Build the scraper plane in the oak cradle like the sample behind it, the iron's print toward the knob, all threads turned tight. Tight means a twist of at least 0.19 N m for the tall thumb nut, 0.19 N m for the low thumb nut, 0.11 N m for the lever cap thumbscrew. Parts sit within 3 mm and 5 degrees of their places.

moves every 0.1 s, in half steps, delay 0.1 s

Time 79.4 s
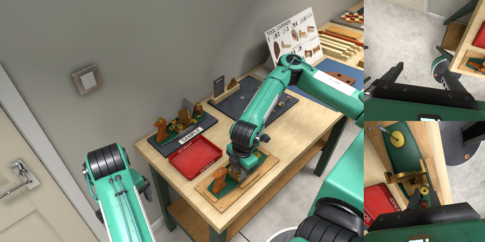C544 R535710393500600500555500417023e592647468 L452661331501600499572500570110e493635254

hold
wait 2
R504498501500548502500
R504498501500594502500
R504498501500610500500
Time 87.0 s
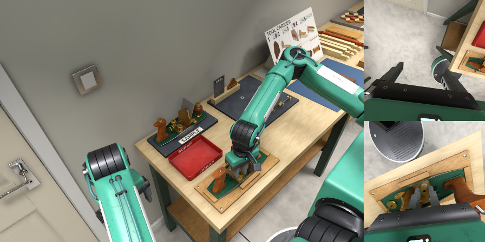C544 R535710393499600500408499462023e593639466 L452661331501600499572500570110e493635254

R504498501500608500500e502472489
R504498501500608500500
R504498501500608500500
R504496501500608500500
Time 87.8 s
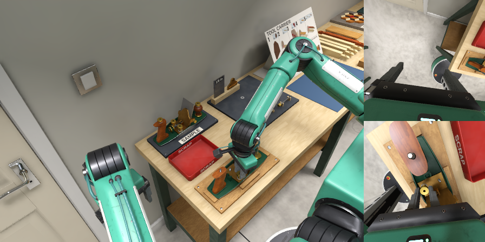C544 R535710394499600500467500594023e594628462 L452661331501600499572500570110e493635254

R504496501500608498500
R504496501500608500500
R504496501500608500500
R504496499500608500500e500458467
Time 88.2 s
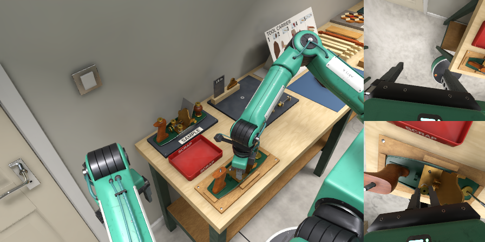C544 R535710394499600500554501584023e595618457 L452661331501600499572500570110e493635254

R504496499500610500500
R504496499500610500500
R502496502500602500500
R502496502500564500500
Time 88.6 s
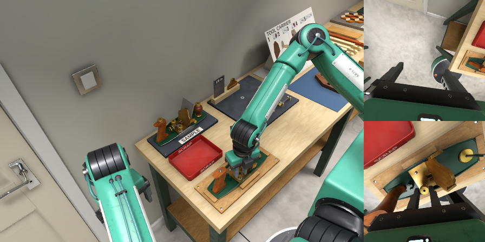C544 R535710394499600500595501530025e596611452 L452661331501600499572500570110e493635254

R504496501500524500500
hold
R504496499
R504496499500506500500
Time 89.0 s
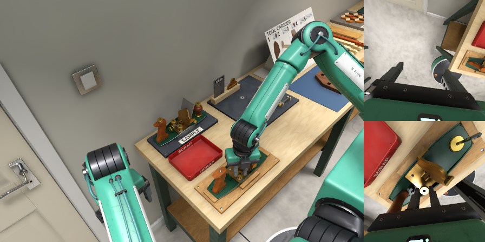C544 R535710394499600500599501511023e596608449 L452661331501600499572500570110e493635254

R504496499500534500500
R504496499500560500500
R504496499500546500500
R502496500500520498500
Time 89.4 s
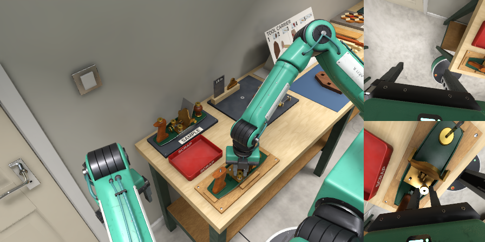C544 R535710394499600500599501484025e596605446 L452661331501600499572500570110e493635254

hold
hold
R502496502500502500510
R504496501500502500509
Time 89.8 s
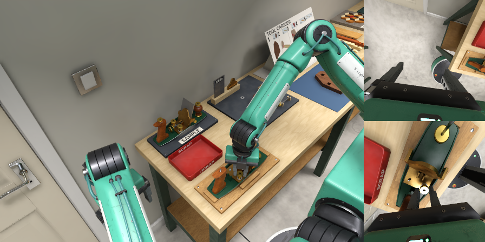C544 R535710394500600500598500480024e596605445 L452661331501600499572500570110e493635254

hold
hold
R502498500
R502486500
R502468502
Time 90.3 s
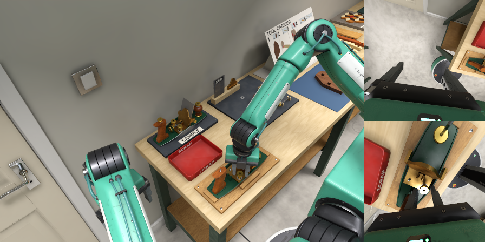C544 R535710394500600500598500480033e596604445 L452661331501600499572500570110e493635254

R503446508500498502500
R507430517500498502495
R511432541500496500500
R516444566500492500500
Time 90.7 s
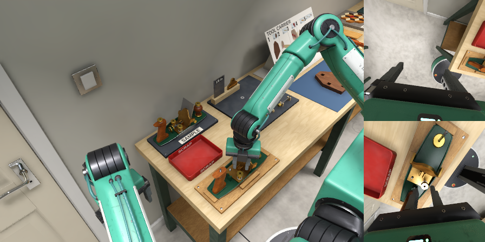C544 R536697397499600500598501481028e605599449 L452661331501600499572500570110e493635254

R520468588500488500500
R522488602500486500500
R523502606500486498500
R523508606500486498500
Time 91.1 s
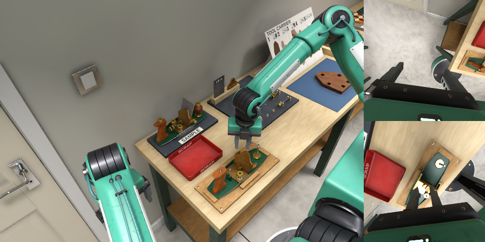C544 R539692414499600500599501488028e614601459 L452661332501600499572500570110e493635254

R523508606502486500500
R523508606502484502500
R523508606500484502500
R523510606500486500500
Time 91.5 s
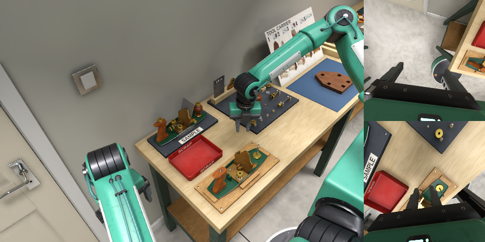C544 R543694437499600500600501500028e626607471 L452661331501600500572500570110e493635254

R523510606502486500500e541528533
R523508606502484500500e539524527
R523508604500484500500
R523508604500486500500
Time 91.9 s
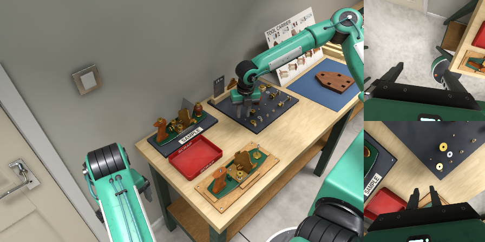C544 R548696463500600500599500513028e638615481 L452661331501600500572500570110e493636254

R523508606502486500500
R523508606502486500500
R521508606500486502500
R523510606500484502500
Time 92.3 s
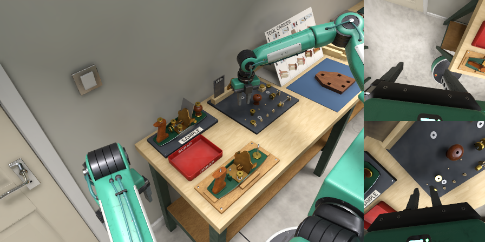C544 R552698484500600500598500522028e643621485 L452661332501600499572500570110e493635254

R523512606502486500500
R522518602502488500500e502528512
R520530588500490500500e496528511
R515540572500494502500
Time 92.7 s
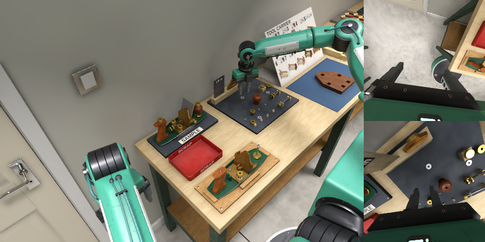C544 R557702509500600500594500533028e647629490 L452661331501600499572500570110e493636254

R510546545
R506546521502498500500
R503532506
R502518500
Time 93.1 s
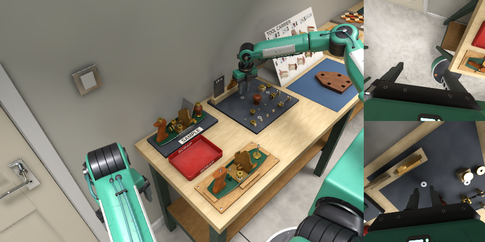C544 R558711518500600500593500536028e646634491 L452661332501600499572500570110e493636254

hold
hold
hold
R498512498500502502500
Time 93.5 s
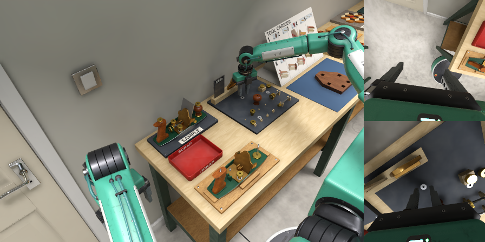C544 R558714518500600500593500536028e646635492 L452661331501600499572500570110e493636254

R495524497
R499528496
R502520498
R502510500
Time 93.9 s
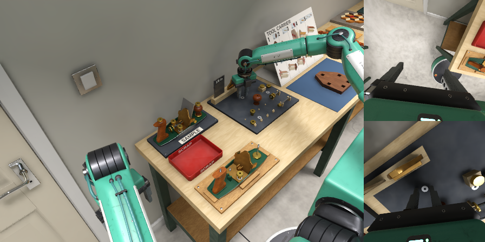C544 R557718517500600501594500535028e645637492 L452661332501600499572500570110e493635254

R502502500
R502500500500500500472
hold
hold
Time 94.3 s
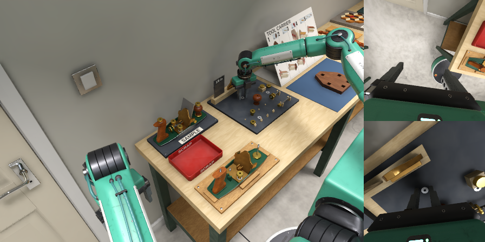C544 R557719517500600501594500535018e645638492 L453661331501600499572500570110e493635254

hold
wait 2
R502486500
R501470496
R498454480500498502500
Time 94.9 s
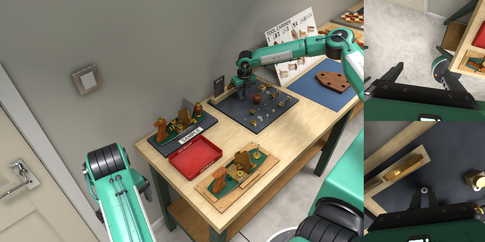C544 R557717517500600501594500535018e645636492 L452661332501600499572500570110e493635254

R492446457500496500500
R485448429500494500500
R478460411500490500500e485464484
R476468401500486500500
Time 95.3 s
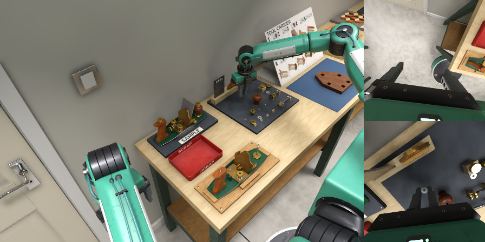C544 R555708508499600501593500537018e646631490 L453661331501600499572500570110e493635254

R476474399500482498500
R475480397498482498500
R475484397498482500500
R475486397500482500500
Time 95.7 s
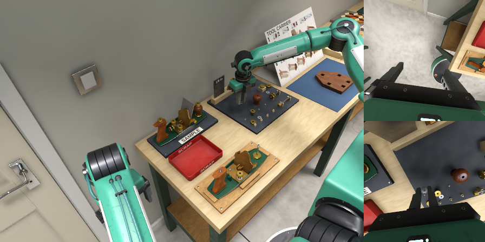C544 R549702484500600501587500550018e639624486 L452661331501600499572500570110e493635254

R475486397500482500500e457478477
R473486397498482500500e453478476
R473484397498484500500
R475486397500482500500
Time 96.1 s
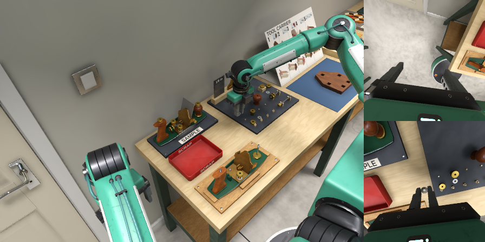C544 R543700464500600501580500560018e632620482 L452661331501600499572500570110e493635254

R475486397500482500500
R475486397498482500500
R475486397498482500500
R475490397500482502500
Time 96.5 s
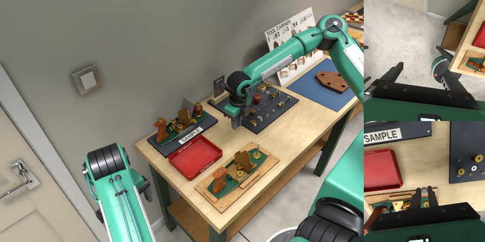C544 R537697441500600501571499570018e621616476 L452661331501600499572500570110e493635254

R473496397500484502500e439490454
R474506399498484500500e434496451
R476516401498484500500
R481534416500488500500
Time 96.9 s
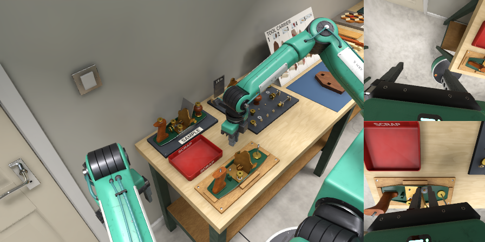C544 R530697415500600500560500580018e604614463 L452661331501600499572500570110e493635254

R487548437500494500500
R493552463
R499548484498498502500
R502534498
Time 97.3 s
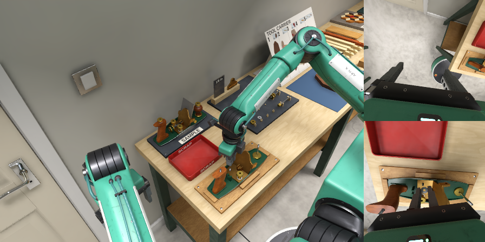C544 R528706403500600500557499582018e596618458 L452661331501600499572500570110e493635254

R502518500
R502508500
hold
hold
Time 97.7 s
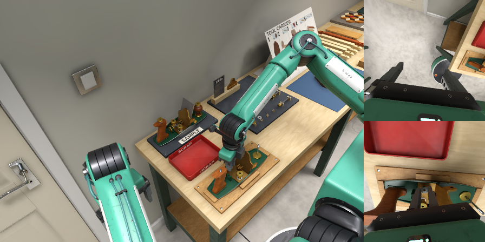C544 R527712403499600500556501583018e595620459 L452661331501600499572500570110e493635254

hold
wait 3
R502500500502500500500
R502504500
R502512500
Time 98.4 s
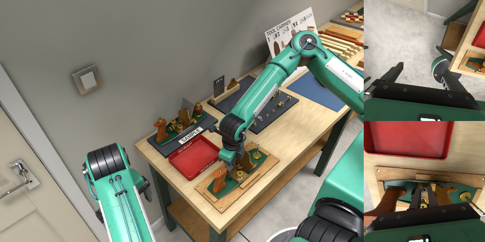C544 R527712403500600500556500583018e594620458 L452661331501600499572500570110e493635254

R504516499
R504516499
R502512500
R502506500
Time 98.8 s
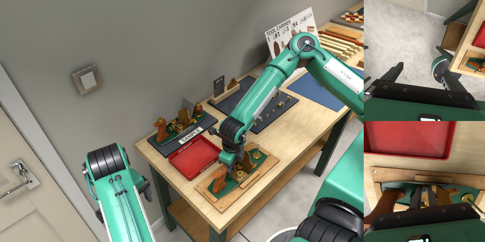C544 R527716403500600501556500583018e593622458 L452661331501600499572500570110e493635254

hold
hold
R502498502500500500510
hold
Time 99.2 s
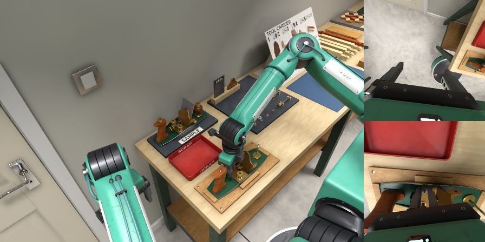C544 R527716403500600501556500583018e593622458 L452661331501600499572500570110e493635254

hold
hold
R502492500
R502480500
R504460499
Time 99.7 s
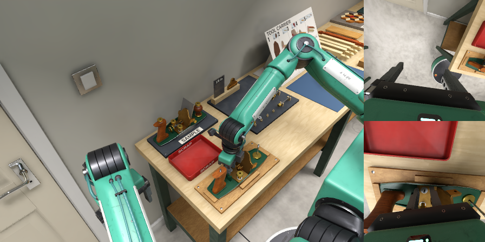C544 R527716403500600501556500583028e593622458 L452661331501600499572500570110e493635254

R504440501500498500500
R511430514500490500500
R519430535500478500500
R529444558500460500508
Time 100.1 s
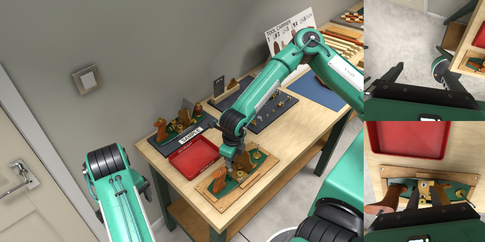C544 R528704404500600501553499584028e597617459 L452661331501600500572500570110e493635254

R536462575500440500500
R541478584500430500500e564520560
R544490586500428500500e563526558
R544498586500426500500e562532554
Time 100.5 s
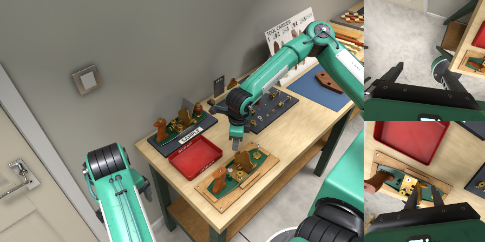C544 R535695419499600501516499599036e611618471 L452661332501600499572500570110e493635254

R541504584500426498500e560536550
R542506586500426498500e561538546
R542508586500426500500e563538544
R543510584500426500500e562538538
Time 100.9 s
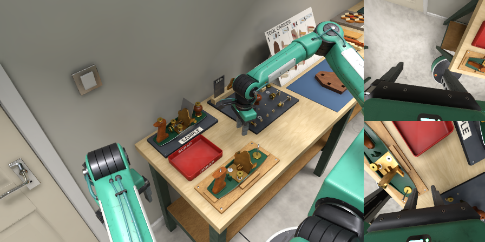C544 R543696438500600500461500592036e625626482 L452661331501600500572500570110e493635254

R541510584500426500500e563536533
R541510584500426500500e560536528
R542510586502426500500e561536526
R542512586500426502500e558532520
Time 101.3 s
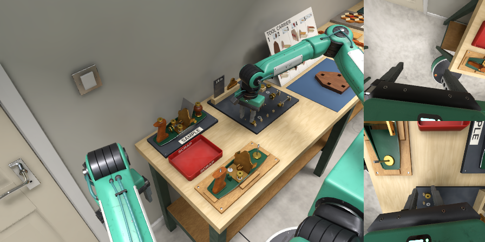C544 R552698457500600500418500558036e640633490 L452661331501600500572500570110e493635254

R541514584500428500500
R538516578500440500500
R535520569500458500500
R526522554502476500500
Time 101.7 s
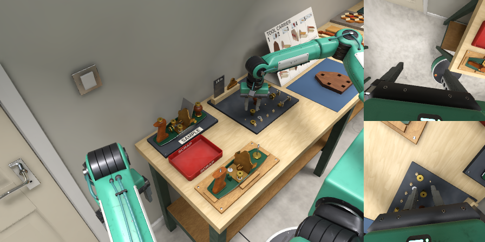C544 R560702476500600500401500510036e653640494 L453661331501600500572500570110e493635254

R518526533502490500500
R509524515
R505518505
R502510500
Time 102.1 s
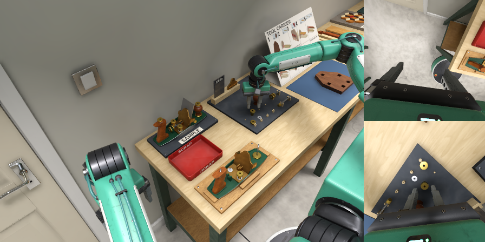C544 R564707484500600500400500499036e657645495 L452661331501600499572500570110e493635254

R502504500
hold
hold
R502512498
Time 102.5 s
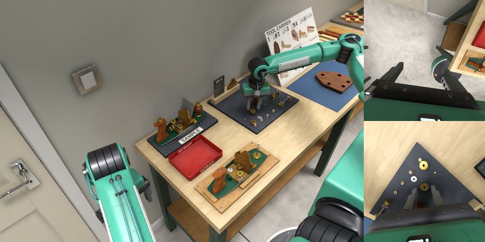C544 R564709484500600501400500499036e657645495 L452661331501600499572500570110e493635254

R502524498
R502524498500498502500
R502518500e498502500
R504510499
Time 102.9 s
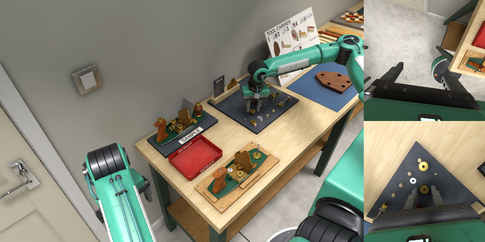C544 R564713484499600501400499499036e657647496 L452661332501600499572500570110e493635254

hold
hold
R502498500500500500464
hold
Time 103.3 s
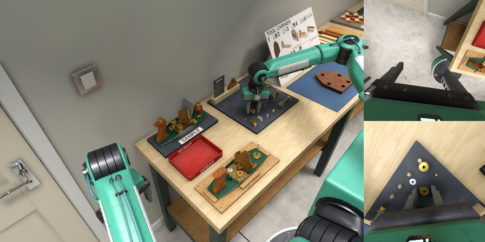C544 R564714484499600501400499498036e657647496 L452661331501600499572500570110e493635254

hold
hold
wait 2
R502486500
R502470498
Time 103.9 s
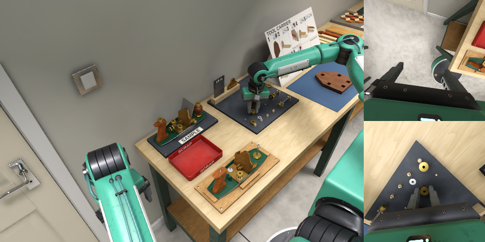C544 R564714484499600501400499498024e657647496 L452661331501600499572500570110e493635254

R498454490500498500500
R494444479500492500500
R481446453500476500500
R469452428500460500500
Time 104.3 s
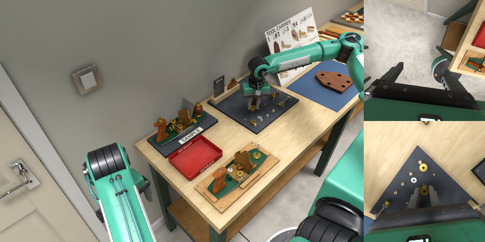C544 R563705482499600501400499496024e656643495 L452661331501600499572500570110e493635254

R462462413500444500500e441476488
R461468409500430500500e434480485
R461476405500426500500e428488484
R459480406498426500500e426492483
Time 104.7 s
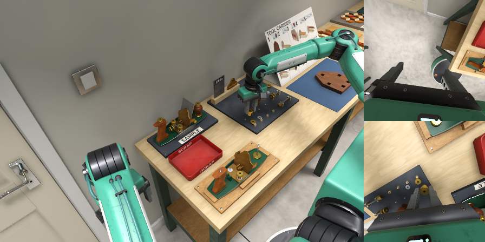C544 R554696461499600501413500450024e641638492 L452661331501600499572500570110e493636254

R459482406500426500500e423494479
R459484406500426500500e420494474
R458486404500426500500
R459486406498428500500
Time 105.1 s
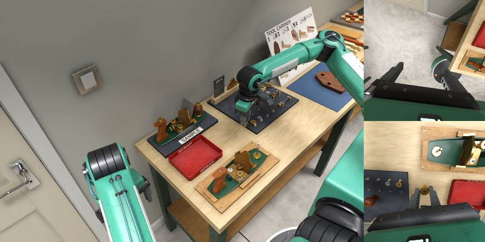C544 R545693443500600501447500415024e628636488 L452661331501600499572500570110e493635254

R461490405498428500500
R461496405500426502500e419504458
R459506406500426502500e418506452
R459516408500430500500
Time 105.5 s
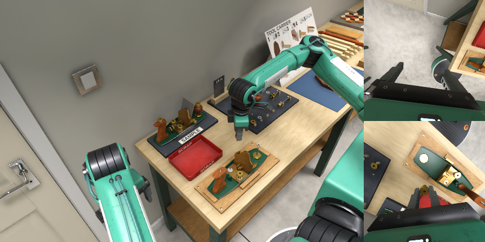C544 R536692422500600500501500400024e611636479 L452661331501600499572500570110e493635254

R468532422500446500500
R477546441498464502500
R488550468498480502500
R498546486500492500500
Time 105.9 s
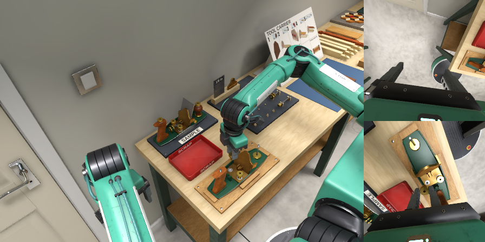C544 R528698405500600500541500409024e596641470 L452661331501600499572500570110e493635254

R501530496500498500500
R502516500
R502506502
hold
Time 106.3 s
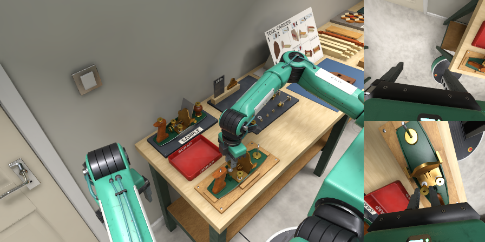C544 R527706403500600500545500411024e594645469 L452661331501600499572500570110e493635254

R504498499
R504498499
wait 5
R502500500
R502504500
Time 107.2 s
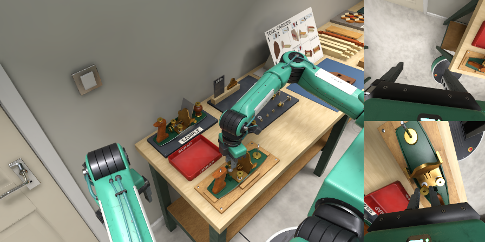C544 R528706403500600500545500410024e594646470 L452661331501600499572500570110e493635254

R502508500
R502510500
R502510500
R502510500
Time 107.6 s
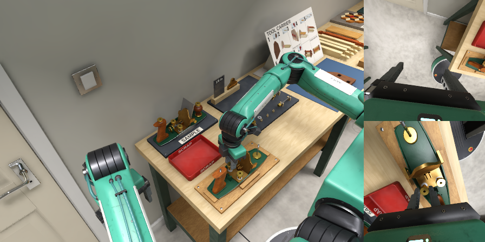C544 R527708403500600500545500410024e593647470 L452661331501600499572500570110e493635254

hold
hold
hold
R502502500500546500500e500490498
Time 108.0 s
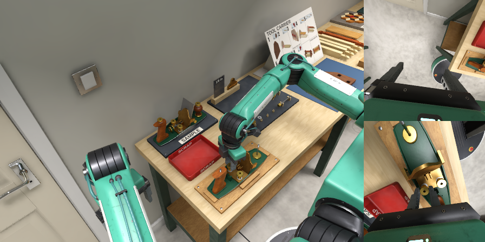C544 R527709403500600500545500410024e593647470 L452661331501600499572500570110e493635254

R502502500500592500500
R502502502500610500500
R502502502500612500500
R502502502500612500500
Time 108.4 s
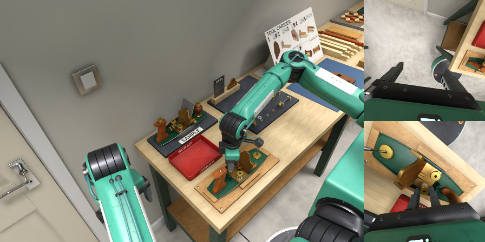C544 R527709403500600500482500402024e594645469 L452661331501600499572500570110e493635254

R502502502500612500500e501478494
R502502502500612500500
R502500502500612500500
R502500502500612500500
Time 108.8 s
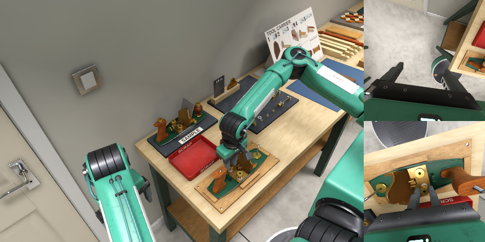C544 R527709403499600499415499448024e594640468 L452661331501600499572500570110e493635254

R504500501500612500500
R504500501502612500500e500472488
R504500501502614498500
R504500501500614498500
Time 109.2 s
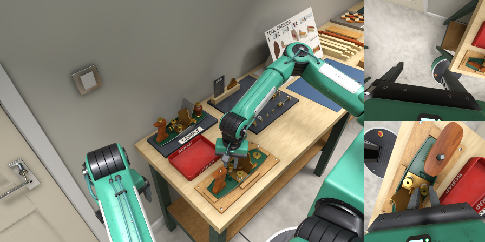C544 R527710403499600500404499528024e594635467 L452661331501600499572500570110e493635254

R504500501500612500500e499470486
R504500501500612500500
R504500501500612498500
R506500501500612498500
